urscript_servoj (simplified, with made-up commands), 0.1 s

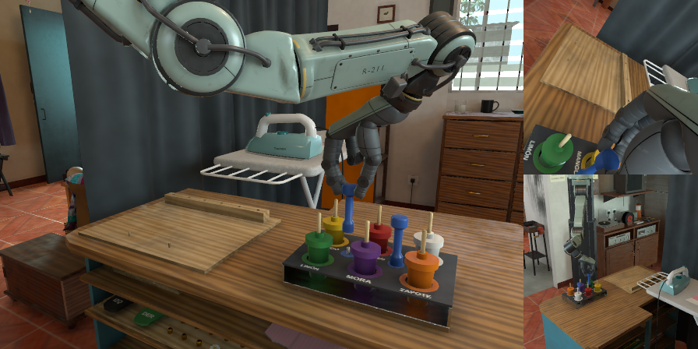R joints 10 42 57 36 -112 -105, 663 5 177, 0 1 -100, -27 96 1, 18, tips 20 37 149, 31 74 150, 9 74 150, -14 51 67. Torso joints 710. Base. Camera 251 -484 349, 42 87 -23, 90 -44 -1
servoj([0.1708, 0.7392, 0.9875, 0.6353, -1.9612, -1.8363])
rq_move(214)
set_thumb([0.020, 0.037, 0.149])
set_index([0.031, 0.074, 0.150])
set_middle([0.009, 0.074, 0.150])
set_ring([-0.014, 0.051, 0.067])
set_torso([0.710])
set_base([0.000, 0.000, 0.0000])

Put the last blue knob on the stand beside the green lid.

servoj([0.1538, 0.7837, 0.8665, 0.5838, -1.9565, -1.9799])
rq_move(248)
set_thumb([0.021, 0.055, 0.142])
set_index([0.030, 0.067, 0.147])
set_middle([0.008, 0.064, 0.145])
set_ring([-0.014, 0.051, 0.068])
set_base([0.000, 0.000, 0.0001])
